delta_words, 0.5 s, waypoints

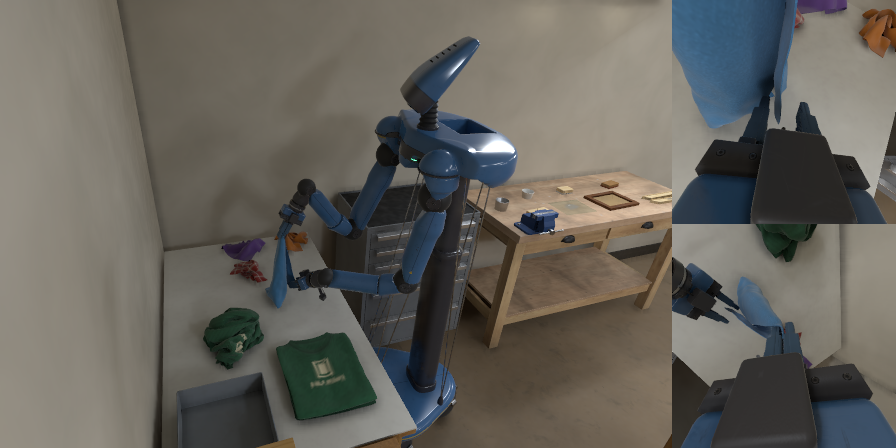R -197 892 1539, -45 87 -21, -85 -49 -19, 6. L -145 1137 1547, -62 54 57, 68 0 73, 40. Base. Camera 1206, 1 48 88, 100 -3 0

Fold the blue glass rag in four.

R right 0 close 2 L right 0 close 40 B500500500
